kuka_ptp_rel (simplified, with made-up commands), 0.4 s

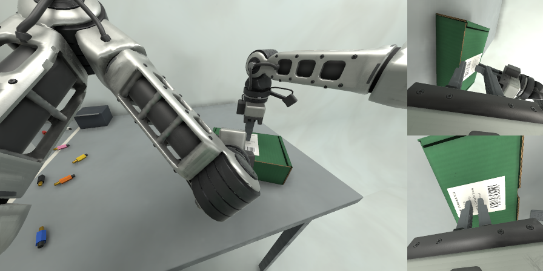R joints 111 2 -108 58 -64 87 -41, 524 5 101, 2 0 -100, -100 -6 -2, 12. L joints 123 13 -113 136 -130 95 39, 414 45 122, 90 5 -44, 44 2 90, 37. Torso joints 305. Base. Head 18 34. Camera 124 27 347, 79 26 -55, 31 -95 0

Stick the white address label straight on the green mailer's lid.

R: PTP_REL {A1 -1.01, A2 1.53, A3 -0.64, A4 4.36, A5 -1.01, A6 -2.56, A7 2.34}
L: PTP_REL {A1 5.42, A2 22.19, A3 1.98, A4 1.78, A5 12.43, A6 -12.05, A7 -21.13}
L: GRIP(50.3)
